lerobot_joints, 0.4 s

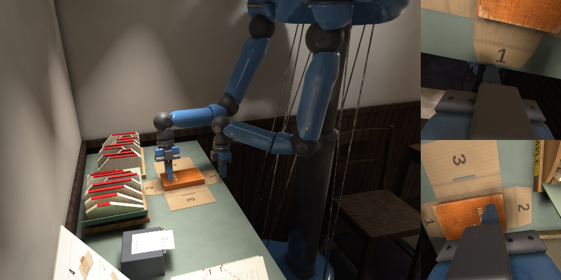R joints -17 24 72 16 -91 -73, 553 -5 43, 0 28 -96, 100 2 1, 0. L joints -41 -2 103 1 -102 42, 327 -7 12, -3 0 -100, 1 -100 0, 0. Torso joints 830. Base. Camera 715 1065 680, -27 -87 -41, -95 30 -1
{"right_j1.pos": -17.3, "right_j2.pos": 23.5, "right_j3.pos": 72.4, "right_j4.pos": 15.7, "right_j5.pos": -90.9, "right_j6.pos": -73.2, "right_grip.pos": 0, "left_j1.pos": -40.7, "left_j2.pos": -2.4, "left_j3.pos": 102.8, "left_j4.pos": 1.4, "left_j5.pos": -102.0, "left_j6.pos": 41.7, "left_grip.pos": 0, "t1.pos": 829.8, "forward.pos": 0.0, "left.pos": 0.0, "turn_left.pos": 0.0}

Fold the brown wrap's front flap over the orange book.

{"right_j1.pos": -17.2, "right_j2.pos": 24.0, "right_j3.pos": 69.6, "right_j4.pos": 16.0, "right_j5.pos": -89.1, "right_j6.pos": -73.6, "right_grip.pos": 0, "left_j1.pos": -39.7, "left_j2.pos": -1.4, "left_j3.pos": 101.3, "left_j4.pos": 1.4, "left_j5.pos": -101.6, "left_j6.pos": 40.7, "left_grip.pos": 0, "t1.pos": 828.8, "forward.pos": 0.1, "left.pos": -0.1, "turn_left.pos": 0.0}
